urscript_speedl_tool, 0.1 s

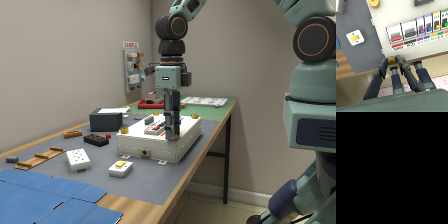R 11 220 687, 0 100 -1, 37 1 93, 34. Base. Camera 1093, 0 23 97, 100 2 0

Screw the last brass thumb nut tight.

speedl(in_tool([0.005, 0.001, 0.007, 0.05, -0.07, -2.18]), a=5)
rq_move(193)
set_base([0.000, 0.000, 0.00])
